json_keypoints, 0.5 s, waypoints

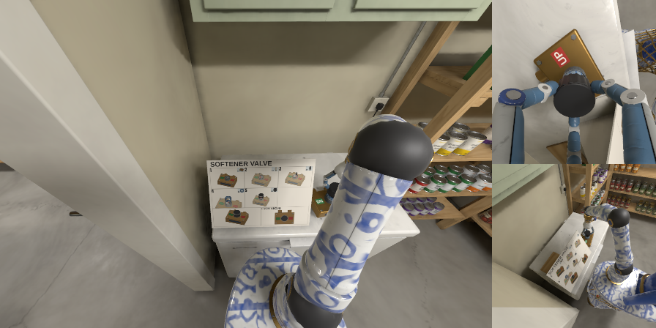R 426 -248 132, -1 0 -100, -61 79 1, 53, tips 0 -33 146, 30 18 146, -30 18 146. Base. Camera 20 149 703, 70 -2 -71, -3 -100 0
{"arm": {"points": [427.2, -247.6, 251.6, 448.5, -276.4, 131.4, 404.1, -218.6, 131.8], "thumb": [0.0, -33.5, 145.8], "index": [30.0, 17.5, 146.1], "middle": [-30.3, 17.7, 146.1]}, "base": [0.0, 0.0, 0.000]}

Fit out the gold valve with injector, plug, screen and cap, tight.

{"arm": {"points": [426.0, -248.1, 246.6, 442.0, -270.9, 126.4, 406.8, -225.1, 126.9], "thumb": [0.0, -23.8, 142.8], "index": [16.3, 10.1, 141.7], "middle": [-16.5, 10.2, 141.6]}, "base": [0.2, 0.0, 0.000]}
